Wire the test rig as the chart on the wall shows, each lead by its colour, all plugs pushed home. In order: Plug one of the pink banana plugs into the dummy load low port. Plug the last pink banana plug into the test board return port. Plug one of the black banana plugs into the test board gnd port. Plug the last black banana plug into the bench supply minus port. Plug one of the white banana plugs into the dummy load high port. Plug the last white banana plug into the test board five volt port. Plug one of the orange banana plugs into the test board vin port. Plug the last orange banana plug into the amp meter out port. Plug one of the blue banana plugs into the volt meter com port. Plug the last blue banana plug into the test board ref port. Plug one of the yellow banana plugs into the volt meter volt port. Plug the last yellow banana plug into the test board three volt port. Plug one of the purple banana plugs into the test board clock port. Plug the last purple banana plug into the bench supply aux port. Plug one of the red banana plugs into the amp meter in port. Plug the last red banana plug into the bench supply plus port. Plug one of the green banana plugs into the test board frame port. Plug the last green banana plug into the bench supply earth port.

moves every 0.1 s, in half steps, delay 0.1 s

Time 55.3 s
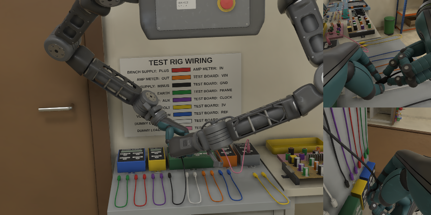C513 R506625609496550586400500496000t515536624i516555626m506544574r490540566e612557559 L506627617503587450400501496000t516464623i516443624m507456563r490458556e412530634

Rt500502499i501496499
Rt500504498i501492498m500500498r500500498
Rt500502499i501493498m500500497r500500497
Rt501504499m500500497r500500497
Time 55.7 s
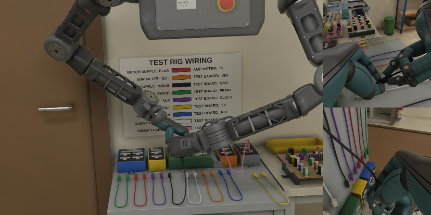C513 R506625609496550586400500496000t515536624i516554626m506544573r490540565e612557559 L506627617503587450400501496001t516464623i516443624m507455563r490457555e412530634

Rm500500497r500500497
Rm500500497
R504496501498502501500m500500497r500501498 L497486503506500501500t500497499i500503499
R512488501492502500500t500505499r500501498 L491464510516500502500t501500500i500501500
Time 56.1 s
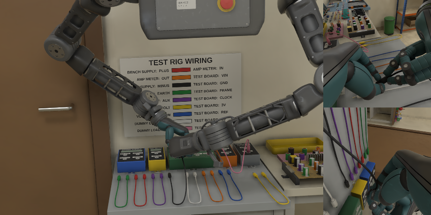C513 R506624609496550586400500496000t515536624i516554625m506544569r490540561e612557559 L506627617503587450400501496001t517464623i516442624m507455563r490457555e412529634

R518482501484504500500 L478456523526500503500t500501500i501500500
R522476502480504499500i501494498m500500499 L463468540532500502500t500501500i501501500e462452494
R522472502479506501500 L459500545534500503500t499502501i499498501m500500502r500502504e463478476
R524472502479506501500 L467536541536500503500t499503501i499497501m500501507r500503506e479508470
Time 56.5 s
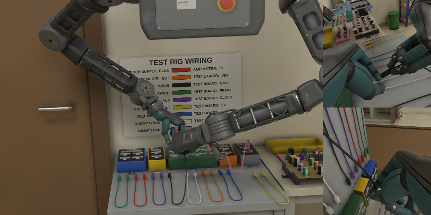C513 R510621609499560580400500498000t515537624i516553625m506544567r490541560e616552554 L501620624502595468400500495001t517465623i517442624m507455563r490457555e405520634

R524474502482506499500t501506498i501494498m500500499r500500499 L480560528534500503500t499503501i499497501m500501505r500503507e491534465
R522476504482504499500 L489568518532500502500i499498500m500501507r500501506e496552451
R518480503484504500500r500501499 L492562508528500503500t499501500i499498500m500500505r500500504
R514484502487504501500m500500499 L497548505522502502500t499501500m500500505
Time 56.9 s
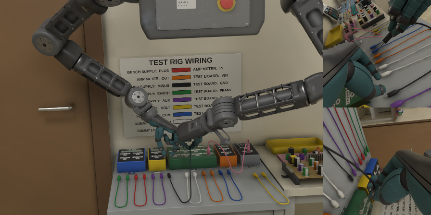C513 R515616609501571571400500502000t515537624i516553625m506544567r490541559e621550555 L497633630500600491400499495005t516468624i515439625m507457570r490460564e404529625

R508490500 L499530504514502502500r500500501
R502496500498500500500 Lr500500501
hold
hold
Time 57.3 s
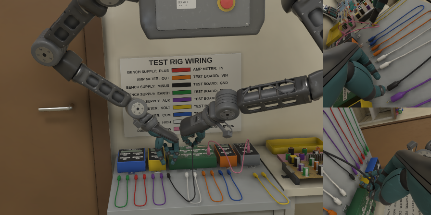C513 R516614609502574567400500503000t515537624i516553625m506544566r490542558e622549555 L497638631499600500400499496006t515469624i515437625m507456574r490460566e404532622

Ri501493498m500500499r500500499
hold
L500506498500498500500
Rt500507498i501493498 L504524493500494498500
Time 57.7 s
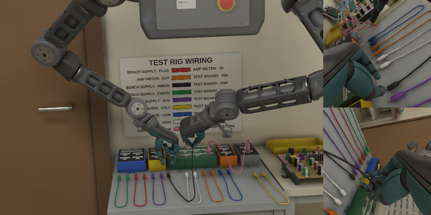C513 R516614609502574568400500503000t515537624i516553625m506544565r490542558e622549555 L497638631499600500400499495006t515469624i515437625m507456574r490460566e404533621

L509542488501492496500
Ri501492497m500501499 L507546489500494498500
Rt501508498r500500499 L503536497
L500524502
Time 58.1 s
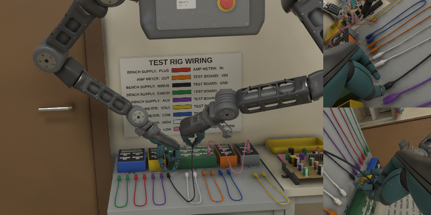C513 R516614609502574567400500503000t515537624i516552625m506545564r490542557e622549555 L498646629500600500400500491006t515469624i515437625m507456574r490460566e407538618

L500516500
hold
hold
L499504498i500500501
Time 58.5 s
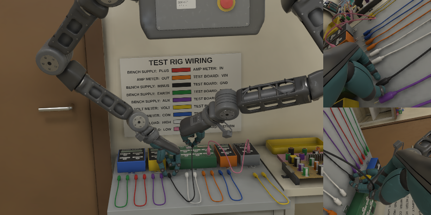C513 R516614609502574568400500503000t515537624i516553625m506545564r490542557e622549555 L498648629501600500400501491006t515469624i515438625m507456574r490460566e408539618

Lt500496500i501504500
hold
Lt500496500i501505500
Lt500496500i500505500
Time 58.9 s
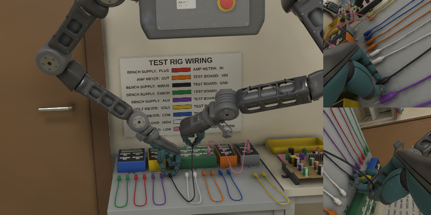C513 R516614609502574568400500503000t515537624i516553625m506545564r490542557e622549555 L498648629501600500400501491002t515466624i516441626m507456574r490460566e408539618

Lt499500500i500503500
Lt501496499i501505498
Lt501491497i502509496m500500497r500500497
Lt501490497i502510496
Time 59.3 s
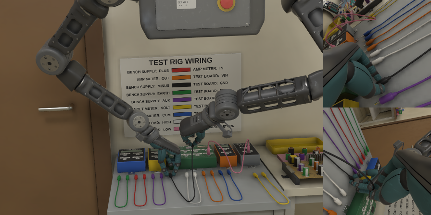C513 R516614609502574568400500503000t515537624i516553625m506545564r490542557e622549555 L498648629501600500400501491001t515465624i516442626m507456574r490460566e408539618

R500498508496500501500 Lt501490497m500500497r500500497
R500498525489500501500 Li501510497m500500497r500500497
R498496549484502500500 Lm500500497
R495492567475502500500 Lm500500497r500500497
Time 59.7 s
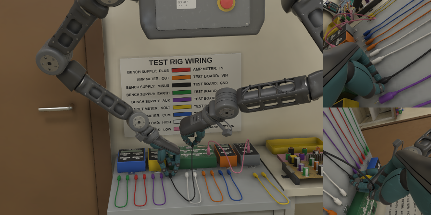C513 R516614614502578562400500504000t515537624i516553625m506545564r490542557e623552561 L498648629501600500400501491000t515464624i516443625m507456569r490460561e408539618

R493490583468500502500
R494490594464500503500 Lt502490497m500500497r500499497
R495492598460500502500
R493490599460502502500 Lm500500497r500499498
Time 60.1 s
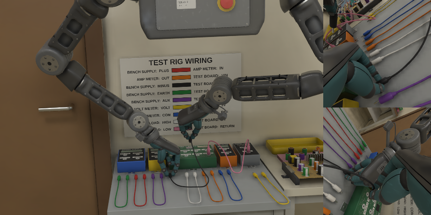C513 R515613632502591542400500504000t515537624i516553625m506545564r490542557e623557584 L498648629501600500400501491000t515465624i516443625m507456566r490459558e408539618

R493490597462502503500
R494492589464500503500 L496502499m500499498r500499499
R495494575468500502500 L497490497
R496498557475502502500 L497474495
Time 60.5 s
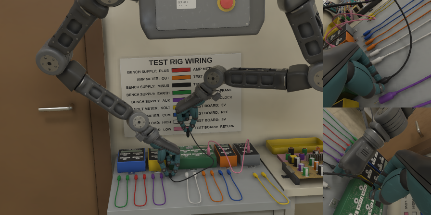C513 R514612649501598521400500505000t515537624i516553625m506545564r490542557e619558606 L498648629501600500400501491000t515464624i516443625m507455564r490458556e407539617

R495512550477502502500 L500452494496500499500r500499499
R496530563473500501500 L502432492492500500500
R497542561477500500500 L501424496485502500500
R496550538 L499430496478502498500
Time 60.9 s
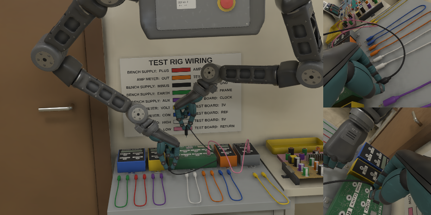C513 R513616661500600502400500505000t515537624i516553625m506545564r490542557e613557617 L498637627501600496400500491000t515465624i516443625m507455563r490457556e403532619

R499548512 L498440493476502498500
R501534504 L496446493478502498500
R500516502 L481450487476502498500
L462454478469502498500e478452507
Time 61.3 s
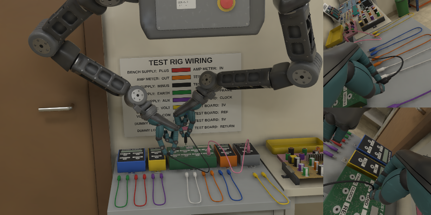C513 R513624664500600500400500505000t515537624i516553625m506545564r490542557e610558618 L496623625501598478400500493000t515465624i516443625m507455563r490457555e401521628

R499502498 L446462470468502498500e467466477
L437478463466502497500
L441492466470502496500
L453498475476502498500
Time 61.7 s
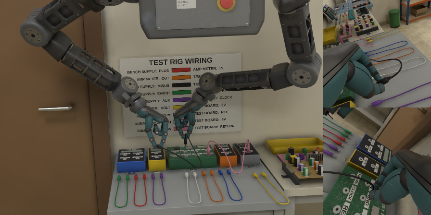C513 R513625663500600500400500505000t515537624i516553625m506545564r490542557e610558618 L485617618502591459400500494000t515465624i516443625m507455563r490457555e394516622

L471500484484502498500
L487502493
L497500497
hold
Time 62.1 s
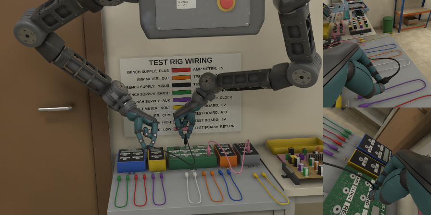C513 R513625663500600500400500505000t515537624i516553625m506545564r490542557e610558618 L480617615503587450400501495000t515465624i516443625m507455563r490457555e392516619

hold
hold
hold
R501504502485500502500
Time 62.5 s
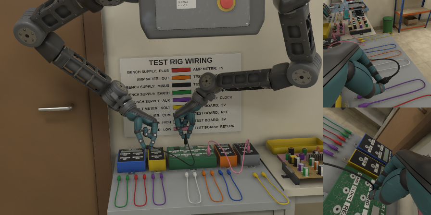C513 R513625663500600500400500505000t515537624i516553625m506545564r490542557e610558618 L480617615503587450400501495000t515465624i516443625m507455563r490457555e392516619

R501508504472500505500
R500508508466500506500
R499508504468500504500
R497512503479500503500
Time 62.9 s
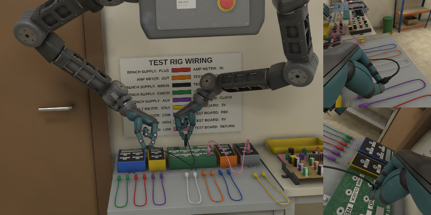C513 R513627663497598478400498505000t515537624i516553625m506545564r490542557e606557622 L480617615503587451400501495000t515465624i516443625m507455563r490457555e392516619

R495514505
R495514503
R496512501
R498508501
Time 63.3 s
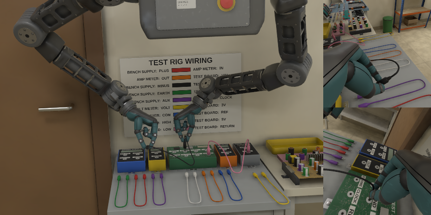C513 R512629664497597475400498505000t515537624i516553625m506545564r490542557e603557623 L480617615503587451400501495000t515465624i516443625m507455563r490457555e392516619

hold
hold
hold
hold
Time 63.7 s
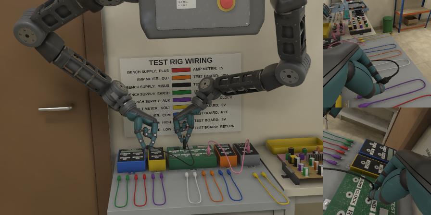C513 R511629664497597475400498505000t515537624i516552625m506545564r490542557e603557623 L480617615503587451400501495000t515465624i516443625m507455563r490457555e392516619

hold
R502504499
R502498499
R502492500
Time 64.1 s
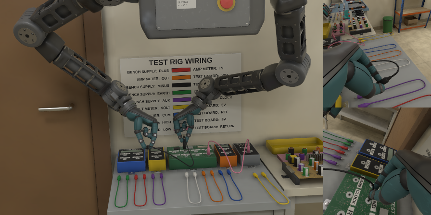C513 R512629664497597475400498505000t515537624i516552625m506545564r490542557e603557623 L480617615503587451400501495000t515465624i516443625m507455563r490457555e392516619

R502490499
R502490499
R503494497
hold
